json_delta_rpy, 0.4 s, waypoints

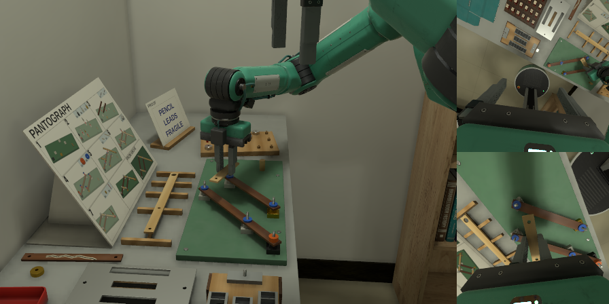R 516 -280 883, 0 -1 -100, -77 63 0, 21. L 493 73 1237, 0 0 -100, 0 -100 0, 110. Base. Camera 723 698 1361, -20 -90 -40, -98 21 0

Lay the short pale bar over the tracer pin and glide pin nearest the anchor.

{"right": {"position": {"x": -43.2, "y": 90.6, "z": 0.7}, "rotation": {"roll": -0.1, "pitch": -0.1, "yaw": -13.3}, "grip": 0.00}, "left": {"position": {"x": 0.1, "y": 0.4, "z": 0.0}, "rotation": {"roll": -0.1, "pitch": 0.0, "yaw": 0.0}}, "base": {"forward": 0.1, "left": 0.0, "turn_left": 0.0}}
